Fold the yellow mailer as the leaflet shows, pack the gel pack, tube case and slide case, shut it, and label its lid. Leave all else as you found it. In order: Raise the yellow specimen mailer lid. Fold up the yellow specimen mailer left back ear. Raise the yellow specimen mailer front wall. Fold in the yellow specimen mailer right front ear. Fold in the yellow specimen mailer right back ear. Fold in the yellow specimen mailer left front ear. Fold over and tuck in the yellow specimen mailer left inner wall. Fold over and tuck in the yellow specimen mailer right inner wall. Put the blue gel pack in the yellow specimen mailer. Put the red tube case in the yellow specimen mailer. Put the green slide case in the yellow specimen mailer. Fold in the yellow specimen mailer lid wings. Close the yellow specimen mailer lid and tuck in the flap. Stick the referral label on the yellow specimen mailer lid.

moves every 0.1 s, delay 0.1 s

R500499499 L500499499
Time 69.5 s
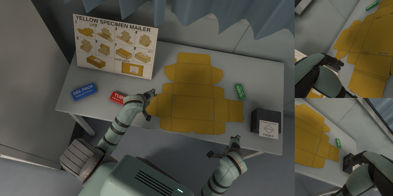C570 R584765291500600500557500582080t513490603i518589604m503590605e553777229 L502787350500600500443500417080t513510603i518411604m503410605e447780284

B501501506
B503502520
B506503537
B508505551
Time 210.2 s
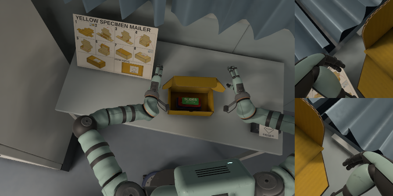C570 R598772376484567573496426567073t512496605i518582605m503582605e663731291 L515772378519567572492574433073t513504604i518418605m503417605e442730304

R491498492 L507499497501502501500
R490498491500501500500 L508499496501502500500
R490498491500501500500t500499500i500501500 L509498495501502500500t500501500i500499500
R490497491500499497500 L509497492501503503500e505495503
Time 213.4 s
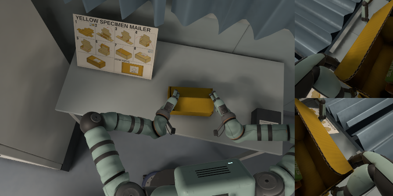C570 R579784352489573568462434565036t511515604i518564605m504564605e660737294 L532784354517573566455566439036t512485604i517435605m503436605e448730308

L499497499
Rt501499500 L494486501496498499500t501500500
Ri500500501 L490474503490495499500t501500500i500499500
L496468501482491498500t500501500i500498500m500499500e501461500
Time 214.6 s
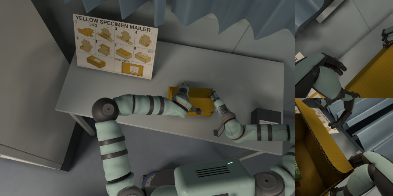C570 R579783352489573568462434565039t512514605i518565605m504564605e660737294 L546771351511599502490503401054t513494605i517427605m503427605e471704313

L510516496495497499500
L502510497
hold
hold
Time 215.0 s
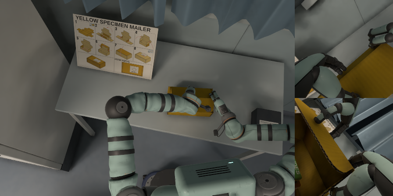C570 R579784352489573568462434565039t512513605i518566605m504564605e660737294 L551777350512599494494495400055t513494605i517427605m503426605e475707314

Rt501500500
R500498499i500499500m500501501 L499500499501500500500t500498500i500502500m500502500
R507492498t501499500i500501500m500502501 L498504497507500498500t500496500
R515485496t501496500i500503500m500505501 L497509496513500497500t500490500i500506500m500503500
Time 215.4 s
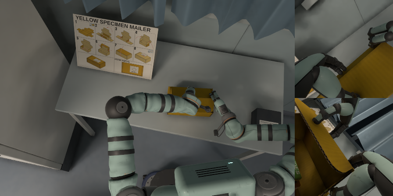C570 R580783352489573568462434565039t512513605i518565605m504565605e660737294 L551778350513599496494497400054t513494605i517428605m503427606e475707314

R522484496t500494500i500506500m500506500 L498512497515500497500t500492500i500504500
R526487498e514476481 L499513500514501497500t500495500
R528490500 L499514503510501497500t500495500i500502500m500504500
R527492500 L500514505505500498500t500494499i500504499m500505499
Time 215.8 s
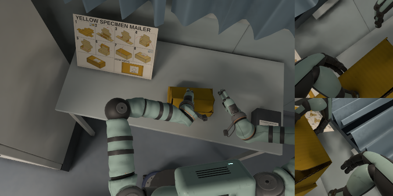C570 R590777351489572568462434564050t512508605i518571605m503571605e666728287 L551783350517597516494518402047t513490605i517431605m503429605e474713315

R518495500 L499513503504500499500
L499512499506500499500i500502500
L498512495507500499500m500502501e502513501
L498510493506500499500t501494500m500502501
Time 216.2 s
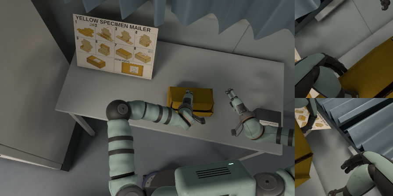C570 R596776351489573568462434565051t512508605i518571605m503571605e669723280 L551787351519595525494526404045t513490604i518434605m504431604e474719316

L498508494501500499500t500498500m500501500
R499498499 L499505495495500500500t500501500i500501499m500501499
L499502495492499501500t500502500i500500499m500500499
L499501494492499501500t500501500m500501500
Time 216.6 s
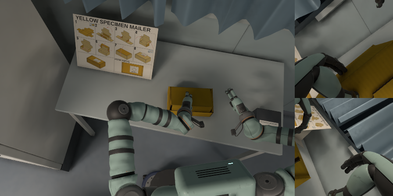C570 R596776351489573568462434565051t512508605i518571605m503571605e669723280 L551790348519595523494525403047t513490604i518433604m504428604e474721316

L499501494492500501500t500502500i500499500m500501500
L499501493491500502500t500503500i500498500m500501500
L499503491489500502500t500506500i500492501m500496501
L499507489488500502500t500502500i500496501m499499501
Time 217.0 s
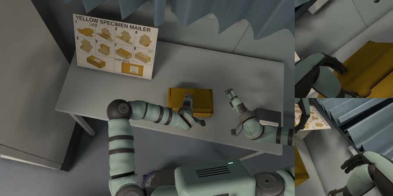C570 R596776351489573568462434565051t512508605i518571605m503571605e669723280 L550791346516598513494514401051t513492604i518431604m504426604e474719316

L499511490490500502500t500504500i500495501m499498501e505500501
L499513492t500502500e505504501
L499508495498500500500i500498500
hold
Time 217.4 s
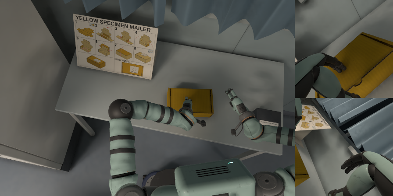C570 R596776351489573568462434565051t512508605i518571605m503571605e669723280 L550796342514599502494503400061t513497605i518425606m503420605e476719316

Lm500504501
hold
Rt500502500i500498500m500498500 L498500499m500506501
R499497502501499501500t500505500 L494486497m500507501
R499494505502499503500t500502500i500499500 L487472495
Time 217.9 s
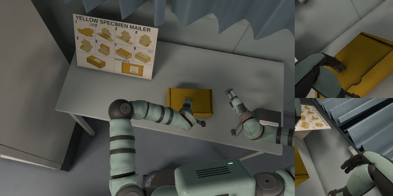C570 R596776351489573568462434565050t512508605i518571605m503571605e669723280 L550796342514599502494503400062t512497605i518425605m504419605e476719316

R498493506502499503500t500501500i500499500 L472475490500502500500m500502500
R497493505502498503500t501507499i500495499m500497499 L458488486500503501500
R497493505502498504500t500504500i500496500m500495500 L450496484500503501500m500499499
R498494506502499504500t500504500i500495500m500495500 L448498484500503501500e452493480
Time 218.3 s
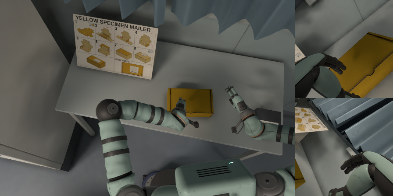C570 R596774354483570570464430561042t513513604i518567605m504568605e669723280 L536787338514599502491503400059t512497605i518425605m503425606e458712311

R499494506503499504500t500503500i500495500m500496500 L449498484500503502500
R499493506503498504500t500502500i500499500m500499500 L449498484499503502500
R498494506502498503500t500508499i500495500m500498500 L449499484499503501500
R498493506502498503500t500503500m500496500 L449498484500504501500
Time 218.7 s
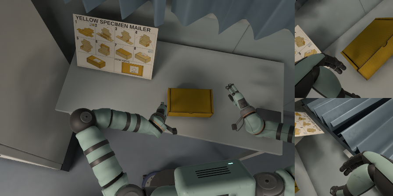C570 R595772357478566571466426559035t513516604i518563605m504564605e669723280 L517787332512599501487502401060t512497605i518425605m503424605e442710302

R498493506503498504500t500504500i500495500m500495500 L449499483500504501500e459493457
R499494505503499504500t500502500i500496500m500495500 L449498484500503502500
R499496503t500499500i500499500m499500500 L450497484500503502500
Rt500506499i500496499m500498499 L450497484500503501500
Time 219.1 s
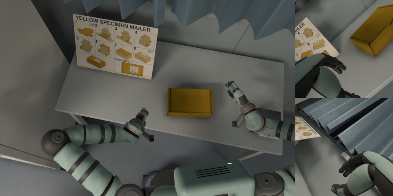C570 R594769360473563573469422555026t513521604i518558605m504559605e669725281 L494787325511599501481503402060t512497605i518425605m503424605e423707283

R500498499t499500500i500499500m500499500 L450498484500503501500
Rt500507499i500495499m500497500 L450499484500503502500
Rt500499501i500501501m500500501 L450499484500503502500
Rt500503500i500498500m500499500 L450498484500503501500
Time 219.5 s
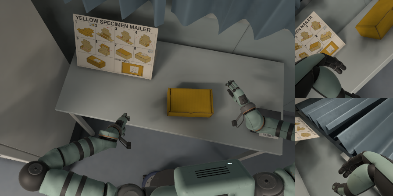C570 R594769361473562573469422555019t513524604i518555605m503557605e669725281 L469786318509600500476503403060t512497605i518425605m503424605e411705250

Rt500497500i500502500 L451498485500504501500
Rt500498500i500501500m500499500 L450498485500504502500
L450498484500504502500e504502462
L450498484499504502500e504503466
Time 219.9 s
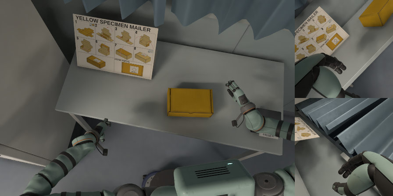C570 R594769361473562573469422555020t513523604i518556605m503557605e669725281 L450786312508600500472503404060t512497605i518425605m503424605e410705234

L450498484499504502500
L453497485500504502500
L471498490
L491498495500501500500
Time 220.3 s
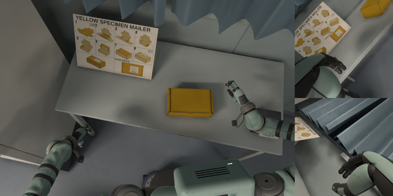C570 R594769361473562573469422555022t513522604i518556605m503557605e669725281 L428785305506600500467502406060t512497605i518425605m503424605e412707221

L500498499
hold
hold
hold
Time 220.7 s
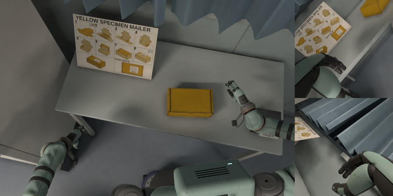C570 R594769361473562573469422555022t513522604i518556605m503557605e669725281 L425785305506600500466502406060t512497605i518425605m503424605e413707219

hold
R501498498 L502499499
hold
hold
hold
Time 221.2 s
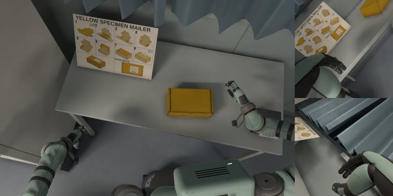C570 R594769360473562573469422555022t513522604i518556605m503557605e669725281 L426785305506600500466502406060t512497605i518425605m503424605e413707220

B500498499
B498490497
B495478494
B492466491
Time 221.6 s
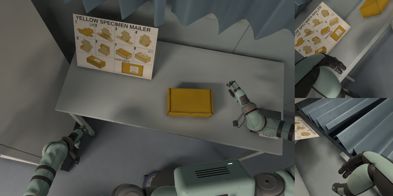C570 R597769360474563573469422555022t513522604i518556605m503557605e671725280 L428786305507600499465502406060t512497605i518425605m503424605e414707220

B490456488
B488449485
B487443483
B486439483
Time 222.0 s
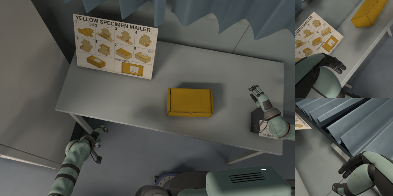C570 R624769354476562575472422556022t513522604i518556605m503557605e691724272 L453785306506600499461502408060t512497605i518425605m503424605e433707221

L499499499 B486438483
B486440483
B487444484
B489450485
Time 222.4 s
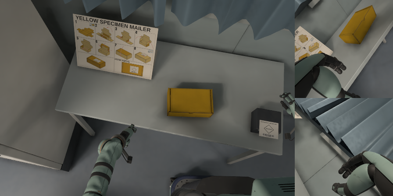C570 R662769344480562576475422558022t513522604i518556605m503557605e727725257 L488785305506600499456502410060t512497605i518425605m503424605e466707222

R498498500 B491459488
B493469491
B496480494
hold
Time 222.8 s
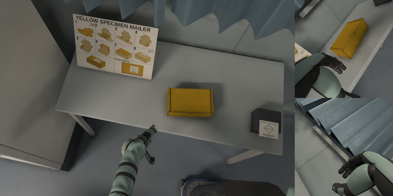C570 R679769338482562576477422558022t513522604i518556605m503557605e740725250 L505785305505600499454502411060t512497605i518425605m503424605e478707223

hold
hold
hold
hold
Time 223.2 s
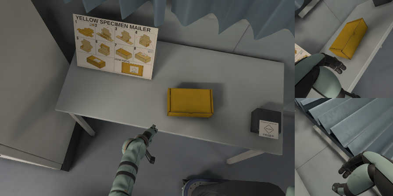C570 R679769338483562576477422558022t513522604i518556605m503557605e742725249 L504786305506600499454502411060t512497605i518425605m503424605e480707223

hold
hold
hold
hold
